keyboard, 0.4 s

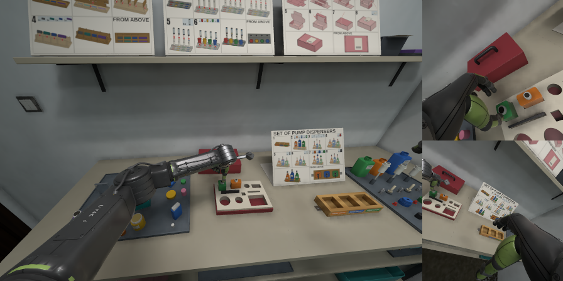R 381 142 158, 0 100 -1, 17 1 99, 96, tips 15 -12 123, 21 106 124, 4 106 125, -13 107 122, -28 104 102. L 52 498 510, 0 100 -2, 15 -2 -99, 47, tips 15 -16 124, 24 -78 125, 6 -78 125, -10 -40 66, -21 -39 60. Base. Head 10 30. Camera 606, 0 51 86, 100 0 0

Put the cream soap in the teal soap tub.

L> a114 r1 w4 q7 z5
